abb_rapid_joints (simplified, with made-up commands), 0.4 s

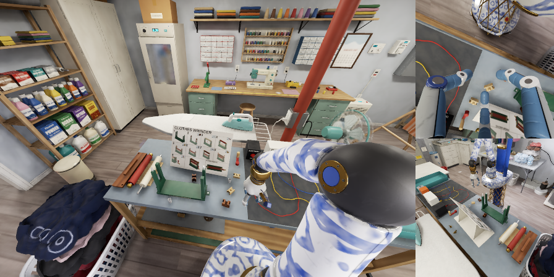R joints 22 11 26 132 -7 39 -73, 379 11 993, -1 0 -100, 13 99 0, 49, tips 0 -34 147, 27 16 146, -28 16 147. Torso joints 590. Base. Camera 25 163 1625, 77 11 -63, 14 -99 0
MoveAbsJ [22.3,10.6,26.0,132.1,-7.3,39.1,-73.4], v10, fine, tool0;
g_MoveTo 49.2;
Set_thumb [0.0,-33.7,146.6];
Set_index [27.4,16.4,146.3];
Set_middle [-27.7,16.2,146.6];
Set_torso [589.7];
Set_base [0.0,0.0,0.0];

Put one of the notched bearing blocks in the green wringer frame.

MoveAbsJ [12.1,20.8,23.2,130.6,-15.6,31.3,-57.5], v200, fine, tool0;
g_MoveTo 49.9;
Set_thumb [0.0,-33.2,146.6];
Set_index [28.4,16.4,146.3];
Set_middle [-28.7,16.1,146.6];
Set_base [-0.2,0.1,0.0];
